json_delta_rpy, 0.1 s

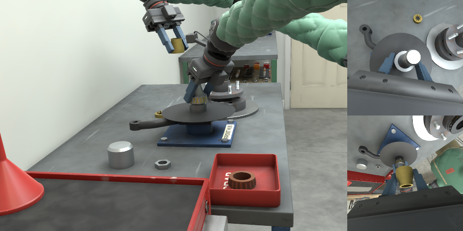R 690 -216 230, -30 50 -81, -86 -51 0, 42. L 658 -101 112, 30 -50 -81, -86 -51 0, 54. Camera 827 935 373, -9 -95 -29, -99 12 -7

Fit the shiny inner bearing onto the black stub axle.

{"right": {"grip": 0.29}, "left": {"position": {"x": -0.1, "y": 0.0, "z": -1.1}, "grip": 0.40}}
